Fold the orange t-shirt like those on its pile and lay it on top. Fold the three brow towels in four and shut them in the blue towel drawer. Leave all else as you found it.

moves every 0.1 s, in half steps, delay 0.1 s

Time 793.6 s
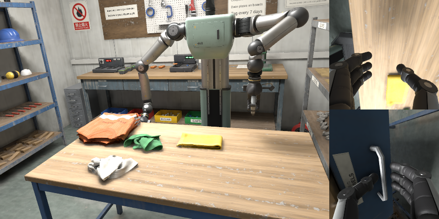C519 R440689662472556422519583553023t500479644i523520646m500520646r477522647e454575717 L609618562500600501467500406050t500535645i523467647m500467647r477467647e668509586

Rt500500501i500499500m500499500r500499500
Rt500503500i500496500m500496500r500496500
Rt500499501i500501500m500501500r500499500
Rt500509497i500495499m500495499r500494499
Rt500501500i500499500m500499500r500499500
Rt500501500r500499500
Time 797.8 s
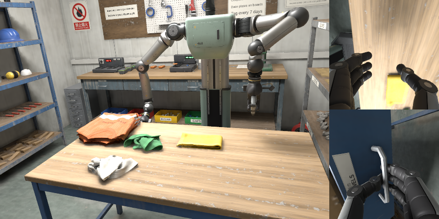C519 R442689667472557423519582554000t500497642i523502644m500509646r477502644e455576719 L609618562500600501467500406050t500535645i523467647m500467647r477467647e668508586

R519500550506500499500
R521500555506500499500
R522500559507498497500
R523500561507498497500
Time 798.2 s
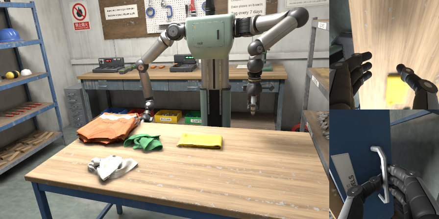C519 R445689675473560425520580556000t500497642i523502644m500509646r477502644e454574721 L609618562500600501467500406050t500535645i523467647m500467647r477467647e668508586

R525500565507500497500
R525500565
R526500568506500499500e505502515
R526500568506500499500
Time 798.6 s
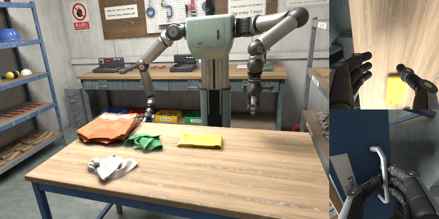C519 R448689686474563426521578559000t500497642i523502644m500509646r477502644e455574725 L609618562500600501467500406050t500535645i523467647m500467647r477467647e668508586

R525500565507500497500
R525500563507500497500
R523500561507500497500
R522500559e509496528
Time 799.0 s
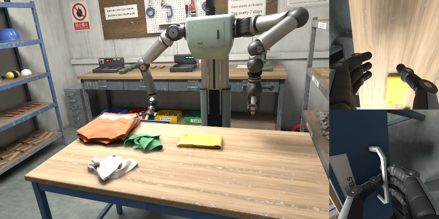C519 R452689697475566429522575562000t500497641i523501643m500509646r477501643e456574728 L609618562500600501467500406050t500535645i523467647m500467647r477467647e668509586

R521500555506498499500e508496526
R520500548506500499500
R517500542507500497500
R514498535507500497500
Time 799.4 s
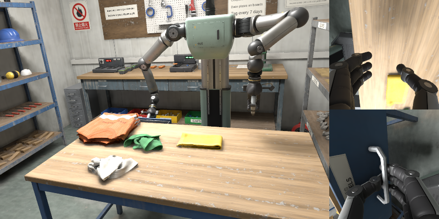C519 R455690705475568431523573565000t500497641i523501643m500509646r477501643e457573733 L609618562500600501467500406050t500535645i523467647m500467647r477467647e668509586

R511498526m500484493
R509498520
Rt500520488
hold
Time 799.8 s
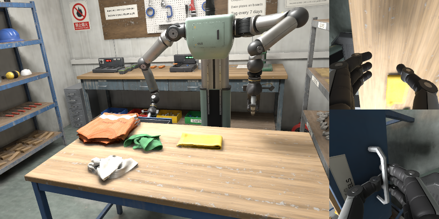C519 R456690707476570433523571566000t500497641i523501643m500509646r477501643e457573734 L609618562500600501467500406050t500535645i523467647m500467647r477467647e668509586

hold
R509498518502500498500t500521487
R511498526504500499500
R514498533
R514498535504498499500
R514498535
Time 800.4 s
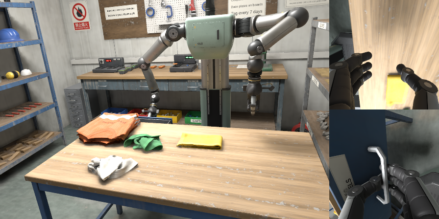C519 R457690710476571434524570567000t500497642i523501643m500509647r477501643e457572734 L609618562500600501467500406050t500535645i523467647m500467647r477467647e668509586

R514498535504500499500
R514498533
R514498533504500499500
R514498533504500499500
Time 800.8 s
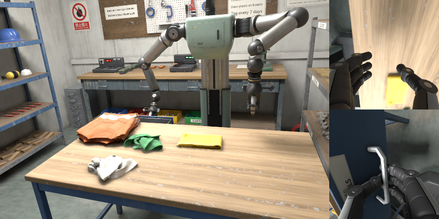C519 R459690714477572435524569568000t500498642i523501643m500509647r477501643e458572736 L609618562500600501467500406050t500535645i523467647m500467647r477467647e668509586

R514498535504500499500e505494517
R514498533e507494519
R514498533504500499500
R514498533
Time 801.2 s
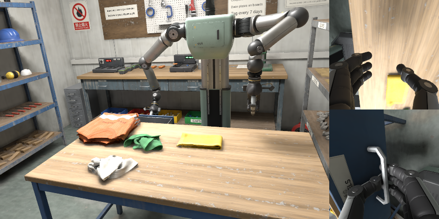C519 R460690719477574436524568570000t500498642i523500643m500509647r477501643e459572738 L609618562500600501467500406050t500535645i523467647m500467647r477467647e668509586

R514498535504500499500
R514498535
R514498533504498499500
R514498533504498499500
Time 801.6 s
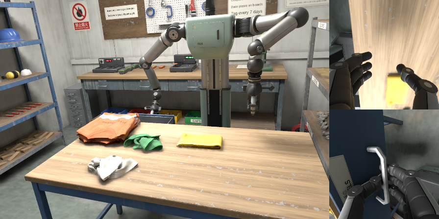C519 R462690723478575438525566571000t500498642i523500643m500509647r477500643e460572740 L609618562500600501467500406050t500535645i523467647m500467647r477467647e668509586

R514498533504500499500
R514498533r500493497
R514498533504500499500
R514498535
